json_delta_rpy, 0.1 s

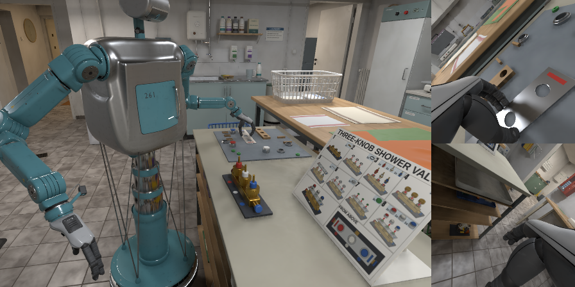R 331 -461 798, 0 0 -100, 100 0 0, 96, tips 15 -12 123, 21 106 124, 4 106 125. L 170 640 824, 0 1 -100, -70 -71 -1, 42, tips 15 -19 124, 24 -75 125, 6 -77 125. Base. Camera 915 -680 1337, -56 75 -36, 80 60 1

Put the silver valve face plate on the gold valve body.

{"left": {"position": {"x": 0.8, "y": 0.4, "z": 4.6}, "grip": 0.28, "thumb": {"thumb_x": 1.0, "thumb_y": -1.1, "thumb_z": 0.0}, "index": {"index_x": 0.1, "index_y": 1.5, "index_z": 0.0}, "middle": {"middle_x": 0.0, "middle_y": 1.1, "middle_z": 0.3}}}
